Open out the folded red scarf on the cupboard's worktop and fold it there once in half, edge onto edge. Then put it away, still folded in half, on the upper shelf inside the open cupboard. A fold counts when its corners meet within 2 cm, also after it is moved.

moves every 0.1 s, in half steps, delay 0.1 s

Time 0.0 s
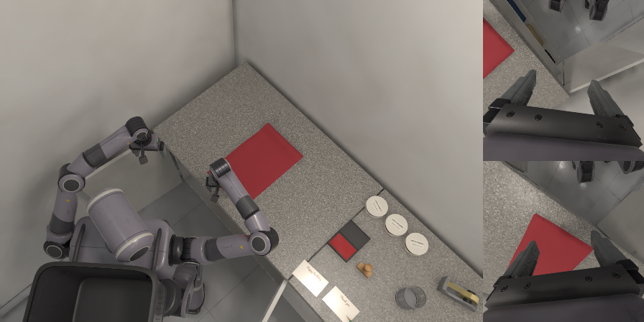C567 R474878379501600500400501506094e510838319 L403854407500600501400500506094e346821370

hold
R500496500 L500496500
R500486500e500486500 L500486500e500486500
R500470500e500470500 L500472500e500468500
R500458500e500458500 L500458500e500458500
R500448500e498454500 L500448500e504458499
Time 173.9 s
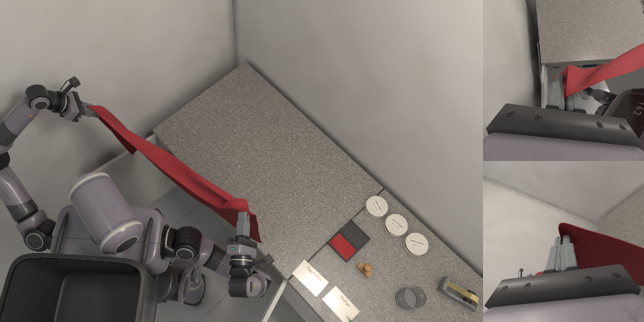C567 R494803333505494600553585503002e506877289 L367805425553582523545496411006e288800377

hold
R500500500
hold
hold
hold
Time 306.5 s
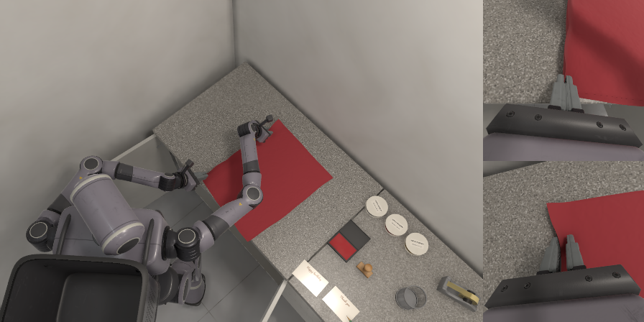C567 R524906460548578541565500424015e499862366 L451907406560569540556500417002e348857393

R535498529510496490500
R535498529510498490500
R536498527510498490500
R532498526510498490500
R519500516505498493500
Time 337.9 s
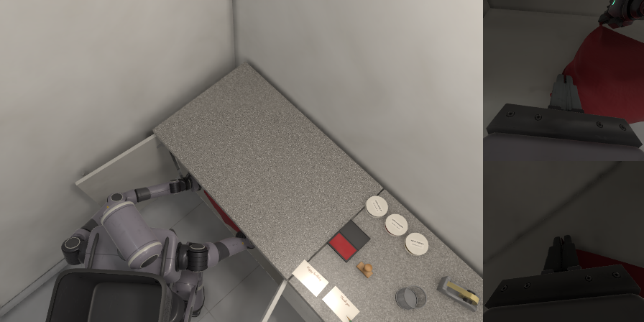C567 R552996446563552558545536418006e496958346 L450995438581542541543505410003e345946386

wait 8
R500500500500500500516
hold
hold
hold
hold
hold
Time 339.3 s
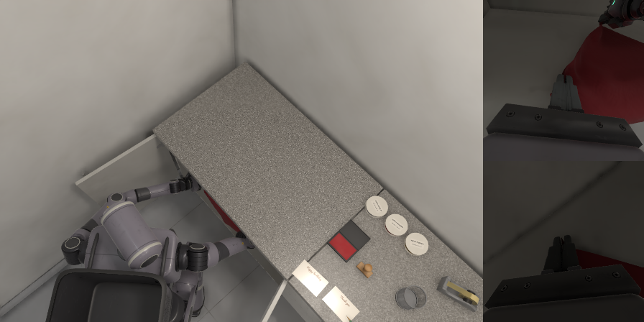C567 R552996446563552557545536418006e496958346 L450995438581542541543505410003e345946386

hold
hold
R500500500500500500512
hold
R498484500498498502500
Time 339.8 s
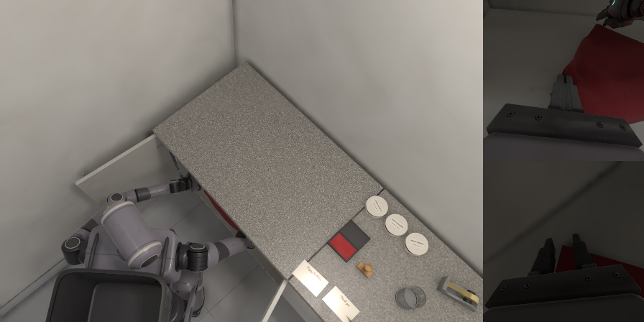C567 R552996446563552558545536418034e496958346 L450995438581542541543505410003e345946386

R488446498494496501500
R474426495487492502497
R452450495479482502500
R436480496477474504500
R425494496479470504500
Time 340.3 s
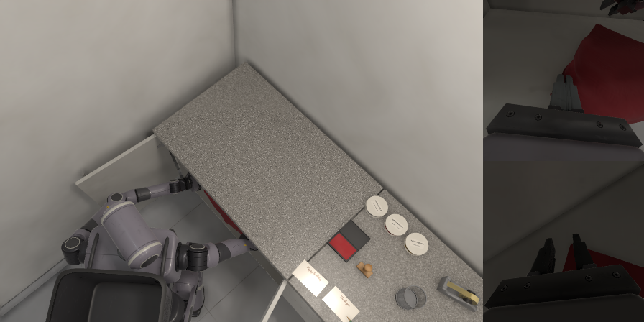C567 R546984445559558557551529419034e501954343 L450995438581542541543505410003e345946386

R423496498481468503500
R421498500485466503491
R423498500487464504487
R421500498489464502500
R421498498493464503496e504498487
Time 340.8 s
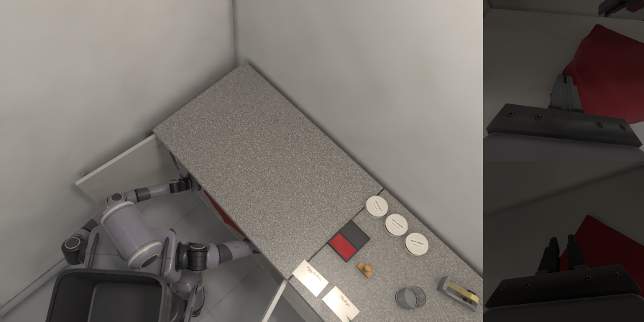C567 R526983445539568562573518434018e505951339 L450995438581542541543505410003e345946386

R421500496493464503500
R422500492495462503497 L502500500500500500510
R425502486498462502500 L502500500500500500506
R424504482498464502500 L500500500500500500512
R424504480500464502500
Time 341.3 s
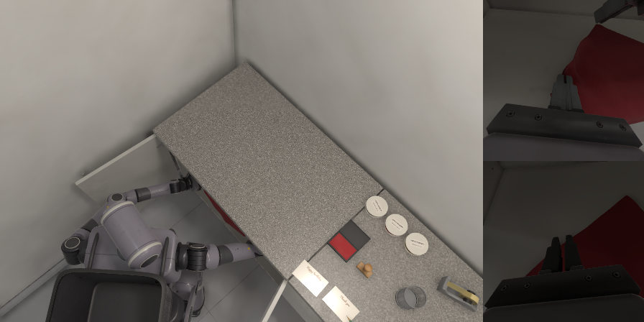C567 R505983443516572568591516461011e507949334 L450995438581542541543506410003e346946386

R425506478502462502496 L500502500498500500520e499508496
R425510476504462501500 Le499508496
R421514475506462501495 L500500500500500500527
R419518475506464503500 L500498500
R424526480503468505500 L496488499501502504510
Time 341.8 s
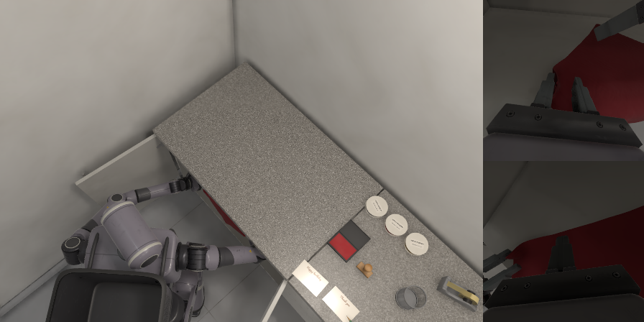C567 R482986436490570571599516498000e510947328 L450995438581542541543505410034e345947385

R443536488499478504500 L485460495505504515500
R465536494497488504500e486522501 L473442493507506528500
R484528497 L465448492510506532500
R496522499 L461464491510506534504e473430534
R502516500 L455474488512508535500e477432528
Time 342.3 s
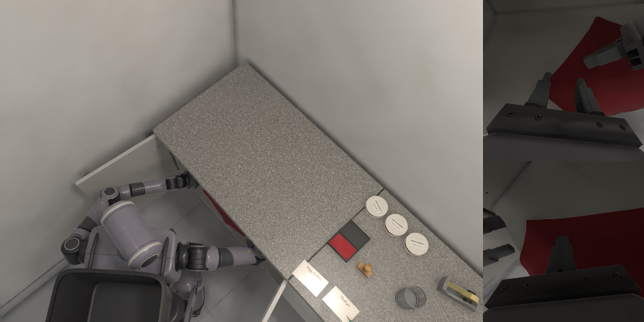C567 R471993434478570568597519512000e507951328 L445985437574553541538517409044e338938392

R502512500 L452480487512508535500e478436522
R500508500 L448488486512508535500
R500506500 L455492490511506530500
R500502500 L474496495
L494500499501500504503
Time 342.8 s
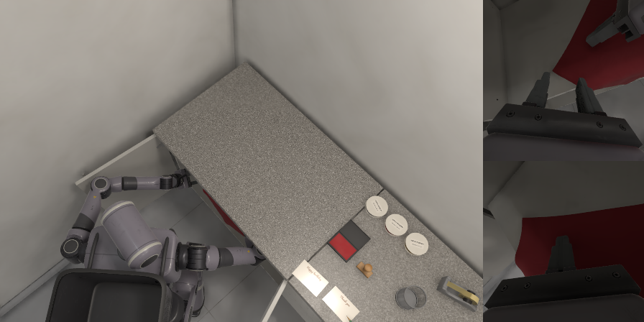C567 R471996434478570568597519512000e507952328 L433980434558569543524537410048e332922397

hold
hold
hold
L500500500500500500503
hold
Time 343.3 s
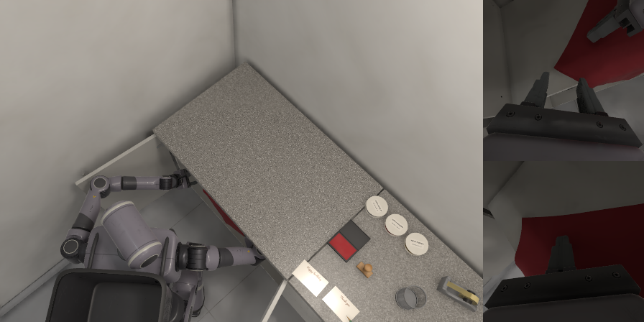C567 R471996434478570568597519512000e507952328 L432980434557570544523538410051e332922398

hold
R484504532
R471508558502498502500
R476506544
R491502515
R500500502
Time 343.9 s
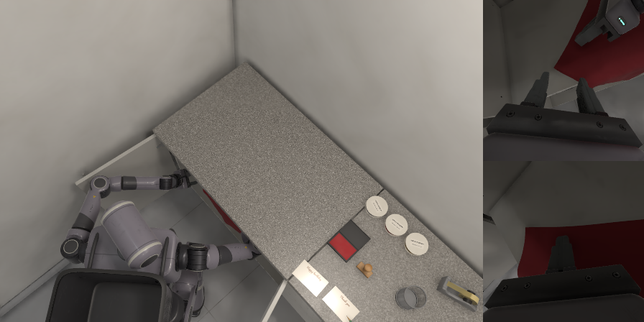C567 R467998442477569568597520513000e502956335 L432980434556570544523538410051e332922398

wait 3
R500500500
R500502500
R500504500
hold
R500504500
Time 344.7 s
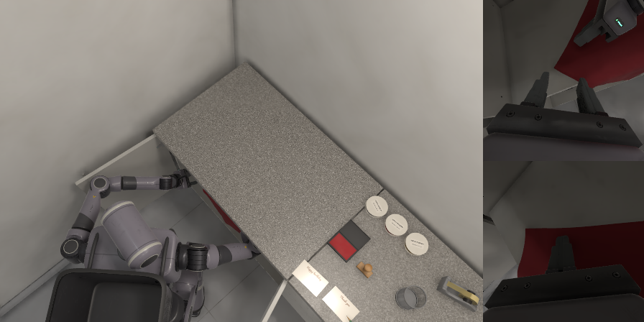C567 R467998442477569569597520513000e502956336 L432980434557570544523538410051e332922398

R500504500
hold
hold
hold
R500502500
R500504500
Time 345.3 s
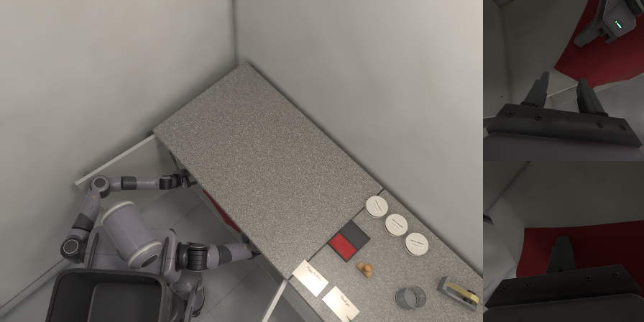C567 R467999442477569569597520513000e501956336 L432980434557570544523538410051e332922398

hold
R500504498
hold
R500506500
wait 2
R504504503498502500500
R521504520498510500500
R539506542500518500500
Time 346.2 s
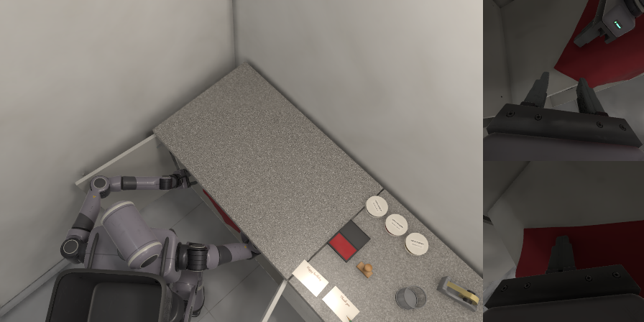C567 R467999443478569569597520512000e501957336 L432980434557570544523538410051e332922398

R549504552502522500500
R554504551502524500500
R554504549502524500500
R554504549502524500500
R558504547502524500500
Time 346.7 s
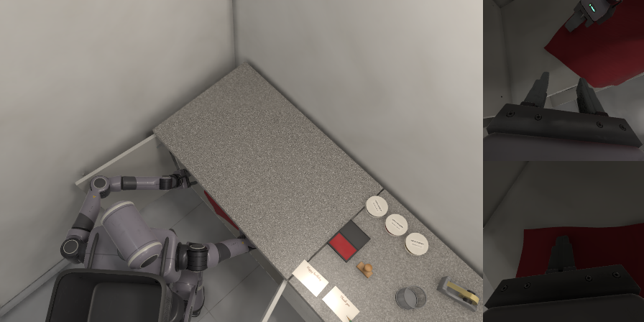C567 R482998457493567574597521491000e496958345 L432980434557570544523538410051e332922398

R561504544502524500500
R564504538502524498500
R565504534504524499500
R568504531504524499500
R566504526504524499500
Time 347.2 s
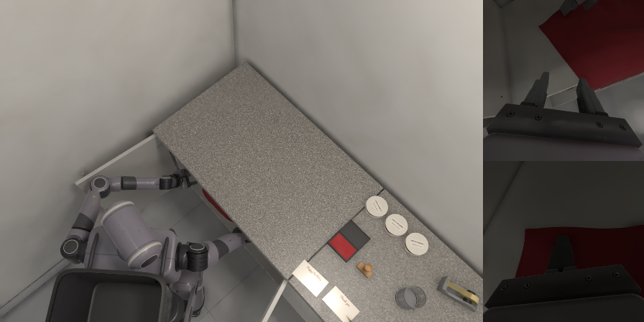C567 R496998466507565576594522473000e492957351 L432980434557570544523538410051e332922398

R542504516502516498500
R517504505
hold
R502504500
hold
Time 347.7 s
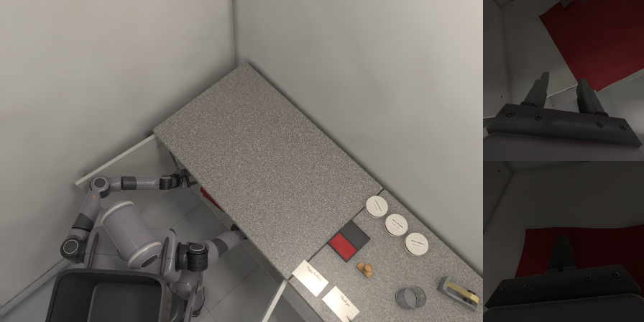C567 R504998469514563576591522465000e490956355 L432980434557570544523538410051e332922398

hold
hold
hold
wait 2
R505504505500502500500
R521504518504508499500
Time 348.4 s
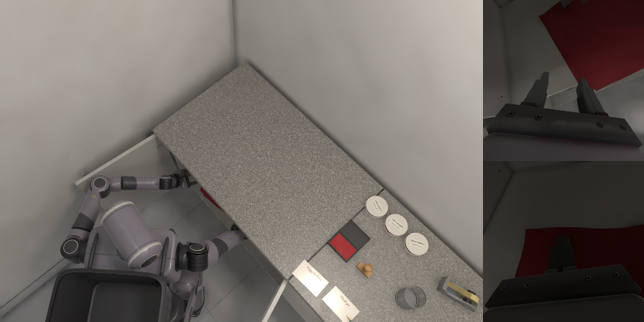C567 R504998469514564576591522465000e490956355 L432980434557570544523538410051e332922398

R535504531507516497500
R540504536509518496500
R538504537509518496500
R540502538509518496500
R535504533509516498500
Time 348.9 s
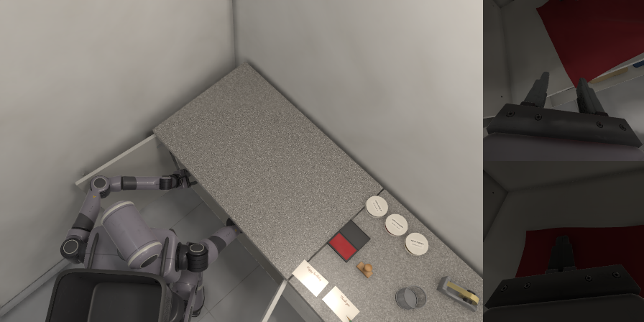C567 R512998477525558578587522456000e484954364 L432980434557570544523538410051e332922398

R521504518
hold
R502504500
hold
hold
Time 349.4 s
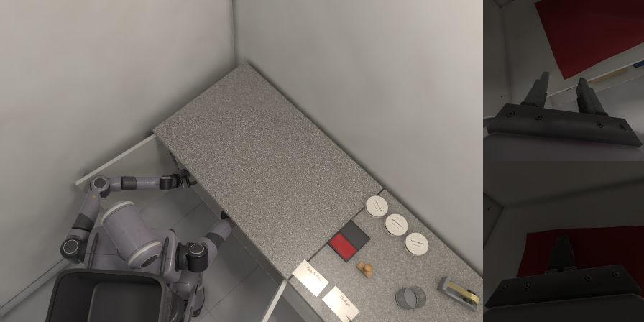C567 R516998481531554578584523451000e479949371 L432980434557570544523538410051e332922398

hold
hold
L500502500493490495496
L502502500486480487493
L502502502482476485500
L502502502483476483490
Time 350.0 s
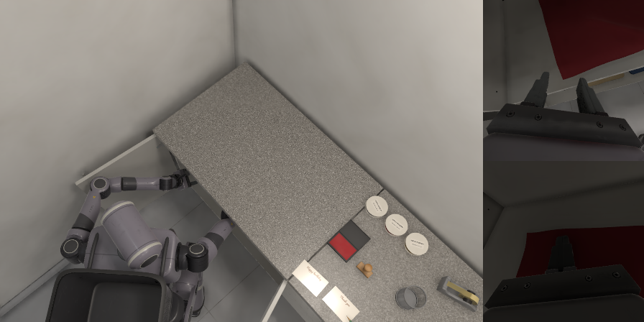C567 R516998481531554578584523451000e479949371 L432980434557569545534530411045e332924397

L503506505483474483500
L505508505482474485496
L507510505482476485500
L509512506483476483493
L512520510485476483500
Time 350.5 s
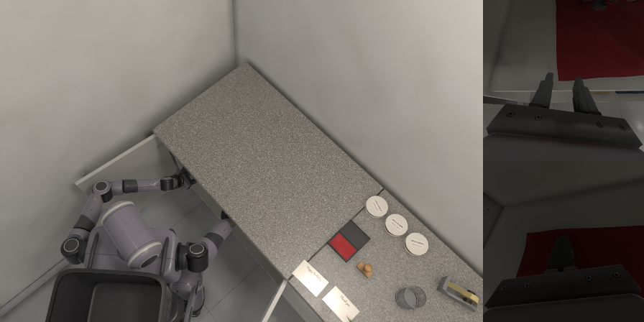C567 R516998481531554578584523451000e479949371 L433982435557568547557509418030e332931396

L516528515484478485493
L523542520488482488500
L529554522491488492500
L525556519
L518546513
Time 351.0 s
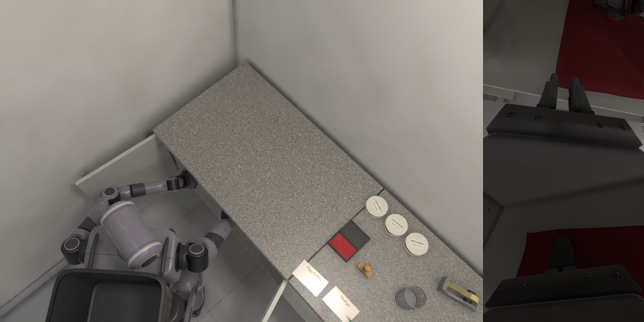C567 R516998481531554578584523451000e479949371 L439993440556567548570493428023e340939391

L511528506502500498500
hold
L500502502500500500500
hold
hold
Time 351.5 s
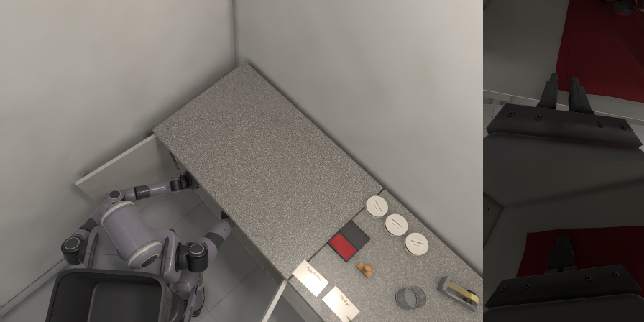C567 R516998481531554578584523451000e479949371 L440998441557567548569493428023e345942388

L502504498500500500496
L502510498
hold
L500504500
hold
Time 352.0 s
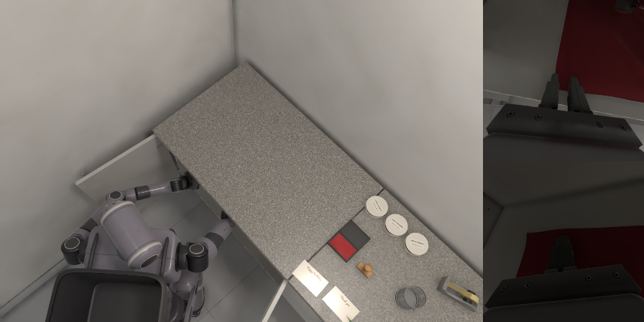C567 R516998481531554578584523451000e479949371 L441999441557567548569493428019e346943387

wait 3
L500502500
L500504500
L500506500
L500506500
L500508500
L500508500
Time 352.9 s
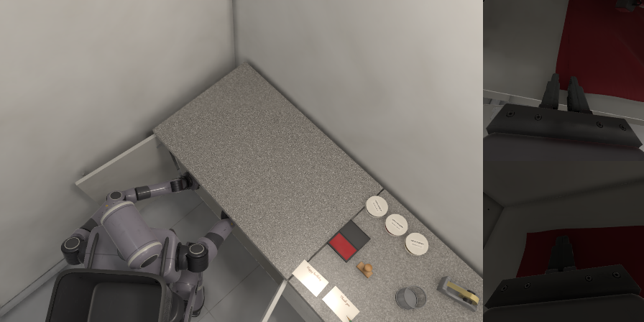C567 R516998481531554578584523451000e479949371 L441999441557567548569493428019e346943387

hold
hold
L500504502
L500506502
L500506500
hold
L500508500
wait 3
L498508500500500502500
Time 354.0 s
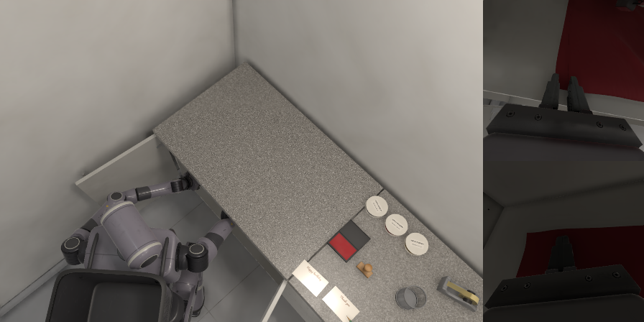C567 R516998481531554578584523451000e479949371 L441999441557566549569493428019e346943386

L498508500501500504500
L500506500503498505500
hold
L498508500500500502500
hold
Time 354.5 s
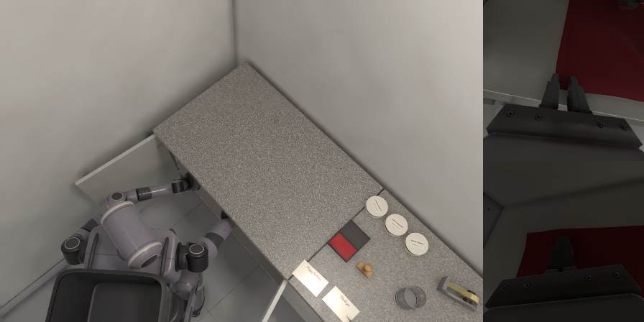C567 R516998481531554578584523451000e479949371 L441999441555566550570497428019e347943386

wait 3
L500508500503500505500
L500508500505500507493
L498508502
L495508503500500502490
L493508505
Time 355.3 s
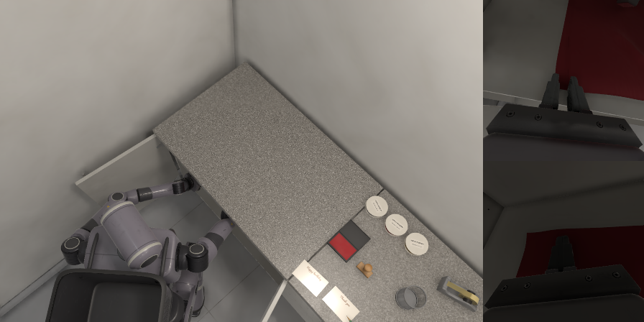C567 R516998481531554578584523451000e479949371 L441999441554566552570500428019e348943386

L493510507
L493510507
L493508507
L493508505499498504497
hold
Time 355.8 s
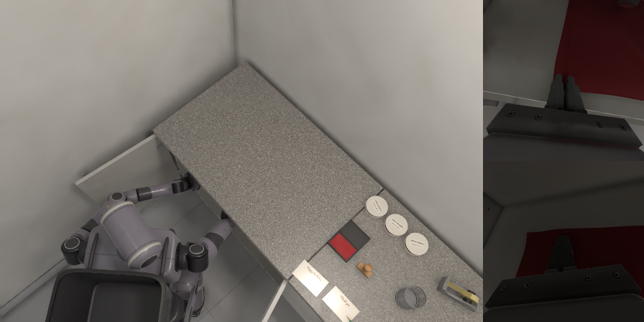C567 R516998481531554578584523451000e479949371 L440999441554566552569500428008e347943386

L495510503500498502508
hold
hold
hold
L498510500500500502497
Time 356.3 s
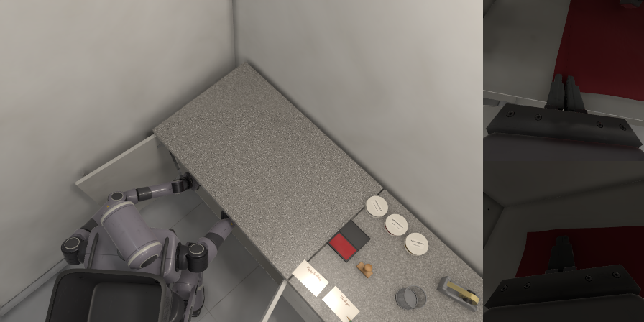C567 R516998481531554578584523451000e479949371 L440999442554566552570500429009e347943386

hold
hold
L498510502498500502500
L495510503492500497507
L495510503489500492500
L496510501491500494500
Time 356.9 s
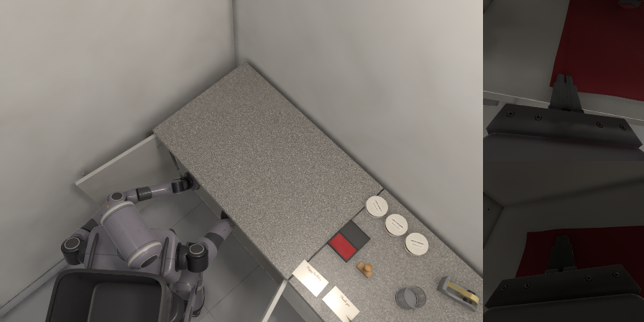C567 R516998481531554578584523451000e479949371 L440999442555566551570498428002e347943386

L495510503496498499504
L493510505496498499500
hold
L493510505496500499495
L491510506494500499500
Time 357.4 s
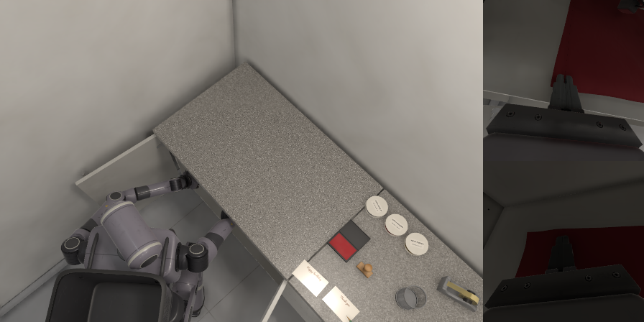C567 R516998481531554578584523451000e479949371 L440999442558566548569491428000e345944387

hold
L493512505
L495512503500498502500
hold
hold
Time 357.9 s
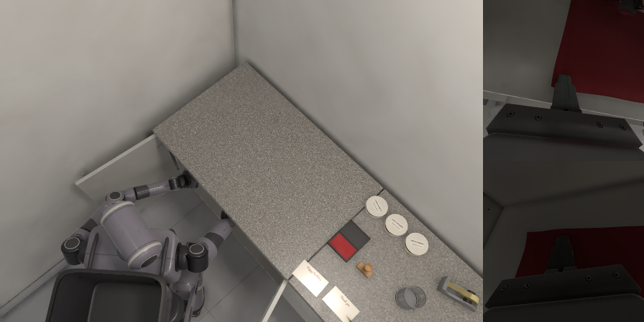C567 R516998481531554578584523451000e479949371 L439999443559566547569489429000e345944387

L498500502500500502500
L493498503
L491496506499498504500
L490494508501498504523
hold
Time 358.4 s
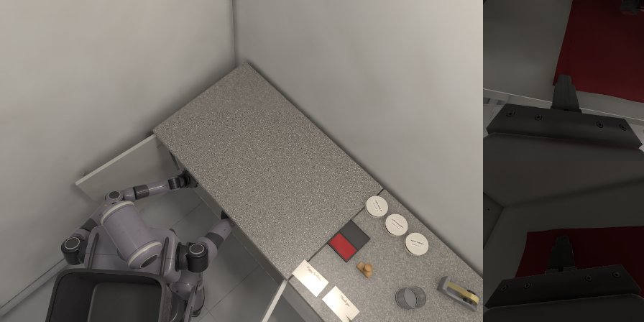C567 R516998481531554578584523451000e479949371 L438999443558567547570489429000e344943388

L497500504
L500502500500500502500
hold
L500500500
hold
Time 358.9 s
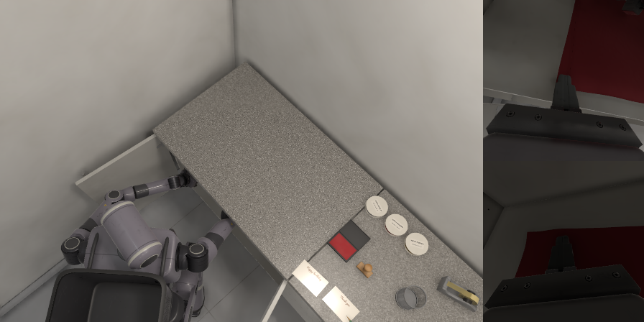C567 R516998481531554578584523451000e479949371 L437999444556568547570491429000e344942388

hold
hold
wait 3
L501500504500500498500
L501500508501502496500
L501502506
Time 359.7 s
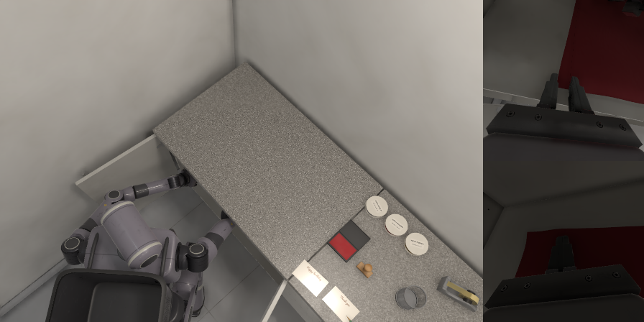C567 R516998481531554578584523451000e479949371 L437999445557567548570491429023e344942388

L500506502
hold
hold
hold
L500502500
L500506500
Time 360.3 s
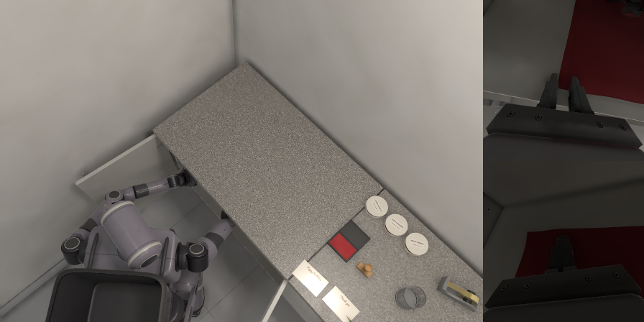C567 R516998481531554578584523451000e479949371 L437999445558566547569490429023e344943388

L500508500
L500508500
L500510500
hold
hold
hold
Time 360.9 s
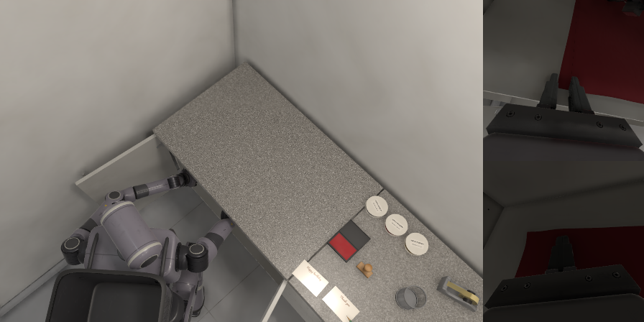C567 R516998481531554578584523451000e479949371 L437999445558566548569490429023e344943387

L500510500500500502500
L500510500501500504500
L500510500502500502495
L498510502
L497508504498500500492
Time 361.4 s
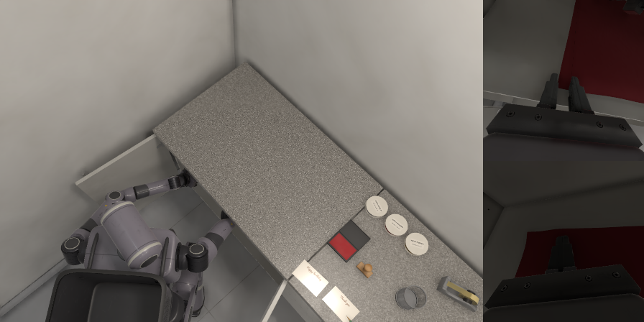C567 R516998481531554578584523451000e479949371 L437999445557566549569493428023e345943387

L495508505496500499500
L498508502496500497500
L497508504496500497497
hold
L498510502
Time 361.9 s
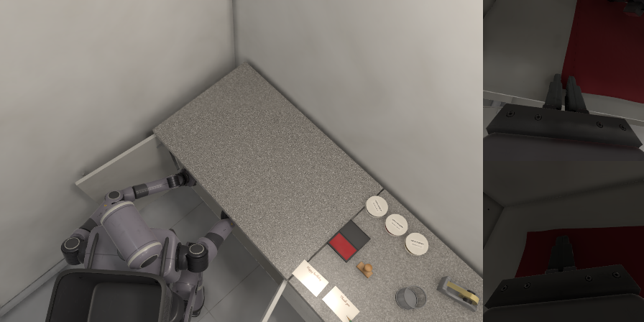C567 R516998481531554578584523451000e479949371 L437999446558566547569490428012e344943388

hold
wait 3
L500510500496498499506
L500510500492498497500
L502510498493500495511
L503510496
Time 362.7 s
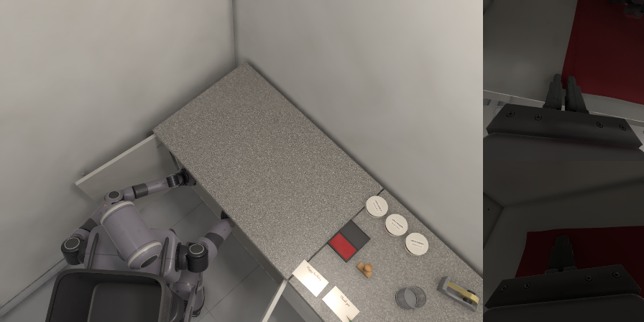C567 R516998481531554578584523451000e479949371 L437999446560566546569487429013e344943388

L498510502
L500510500502500502500
L500510500505500507500
L500510498510500512500
L500508500510498512500
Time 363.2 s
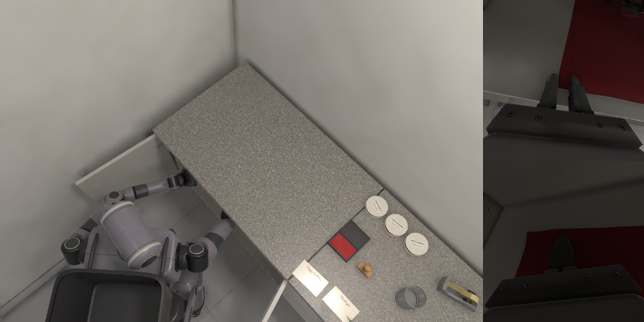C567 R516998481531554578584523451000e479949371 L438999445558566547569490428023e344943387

hold
L500508500500500502500
R500504500500500500500
hold
hold
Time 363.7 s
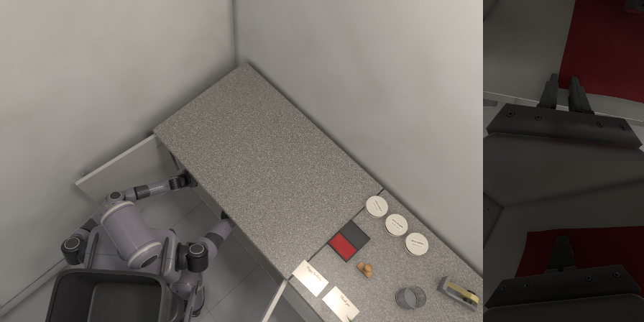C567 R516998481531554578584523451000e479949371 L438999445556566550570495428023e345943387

hold
L498508500500500502495
hold
L498510502498500502491
L495510503
hold
L493508503498498500497
L493510505
